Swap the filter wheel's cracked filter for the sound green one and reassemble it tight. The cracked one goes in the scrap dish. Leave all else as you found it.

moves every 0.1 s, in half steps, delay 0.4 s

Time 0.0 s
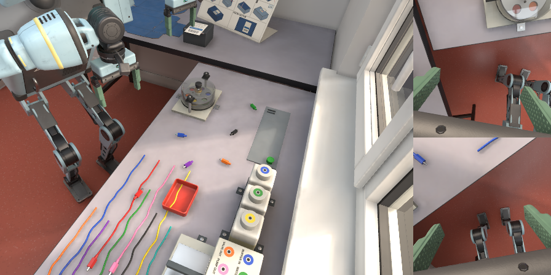C547 R446638416499600500431499427110e380593379 L485630509500600501431500427110e469586584

hold
B501499500
B505495499
B511490498
B517485497
B521481497
B525477496
B529473495
B533470494
B536468494
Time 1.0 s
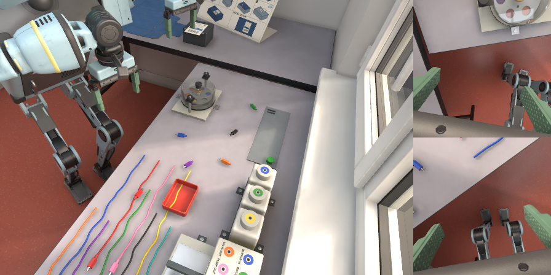C547 R446638408499600500431499428110e380593370 L486630501500600500431500428110e470586574

B538466494
B540464493
B541463493
B541463493
B539463493
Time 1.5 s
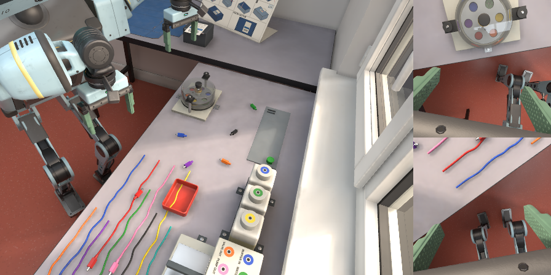C547 R446639383499600500429499429110e379593345 L488630475500600500429500429110e473586547

B538464494
B537466494
B534469494
B531472494
B528475495
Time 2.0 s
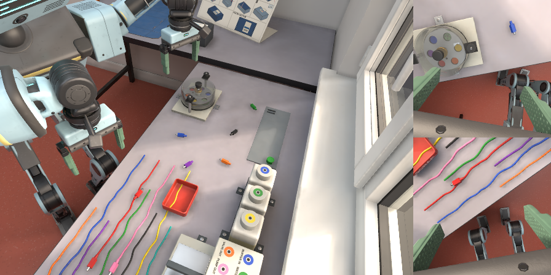C547 R445639350499600500427499431110e376593314 L489630442500600501427500431110e476586514

B524479496
B519483497
B513488498
B508493499
B503497500
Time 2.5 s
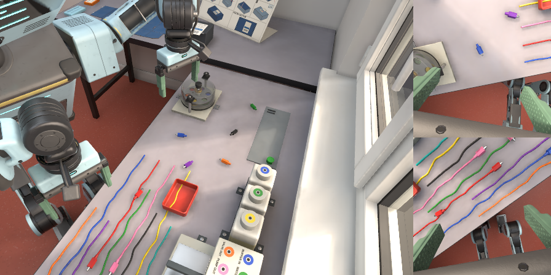C547 R443638325499600500426500433110e374593291 L489630415500600501426500433110e478586489

hold
hold
hold
hold
L503508512500518500460
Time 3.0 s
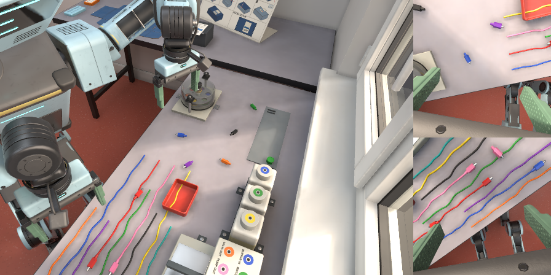C547 R443639317499600500426500433110e374593286 L489630407500600501426500433110e478586483

L503516524500538500460
L504520530500548500460
L506518530500554500460
L506518530500556500460
L503514520502548500467e514558497
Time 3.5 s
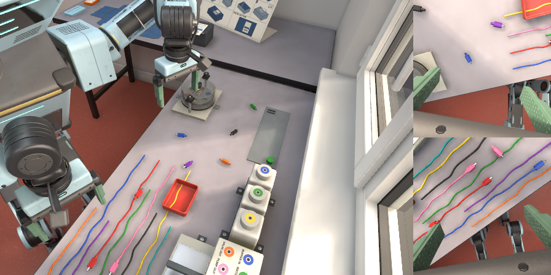C547 R443639317499600500426500433110e374593286 L490631409500600500420500440099e480592485

L501508512502532500500e473460520
L501504514502518500500e452422535
L501504514500512500500e463452524
L503506510500514500500e479478515
L502506508500516500500e485488513
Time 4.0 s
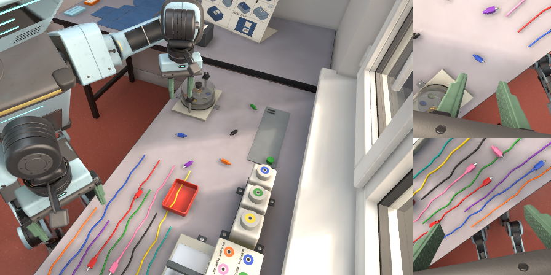C547 R443639318499600500426499433110e374593286 L491636416500600500401500483030e482605489

L500504508500514500500e486488509
L501504510500514500500e484486509
L502504508500516500500e486490509
L502504508500516500500
L502504508500516500500
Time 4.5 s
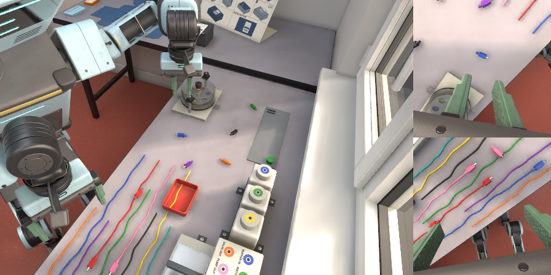C547 R443638318499600500426499433110e374593286 L491637419500600501400500497030e475597493

L503504510500516500500
L503508518500530500500
L506518534500560500500
L507524546500582498500
L507526550500592498500
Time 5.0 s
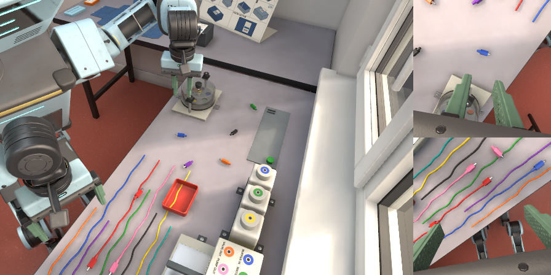C547 R443638318499600500426500433110e374593286 L492638421499600500401499512030e472596495

L509526550500594500500
L509528548500592500500
L509530550500592500500
L507532548502594500500
L509534548502598498500
